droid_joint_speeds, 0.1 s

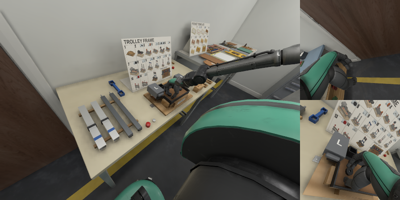R joints 35 131 -56 125 83 -15 37, 388 -492 826, -1 1 -100, 98 -21 -1, 30, tips 15 25 124, 23 69 125, 6 69 125, -10 40 61, -21 39 56. L joints -34 61 72 127 65 -86 33, 391 497 929, 0 0 -100, -90 -44 0, 31, tips 15 -24 125, 24 -70 125, 6 -70 125, -10 -40 66, -21 -39 60. Torso joints 156. Base. Head -42 34. Camera 170 -59 1199, 46 -55 -69, -65 -74 16

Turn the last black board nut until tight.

[1.11, -0.45, -0.59, -0.28, 1.33, -0.63, -2.35, 0.68, 0.001, -0.012, 0.000, 0.000, 0.020, 0.010, 0.000, 0.000, 0.000, 0.002, -0.003, 0.026, -0.004, -0.002, 0.028, 0.00, 0.00, 0.00, 0.01, 0.00, 0.00, 0.00, 0.68, 0.000, 0.000, 0.000, 0.000, 0.000, 0.000, 0.000, 0.000, 0.000, 0.000, 0.000, 0.000, 0.000, 0.000, 0.000, 0.000, 0.000, 0.000, 0.00, 0.00, 0.00]
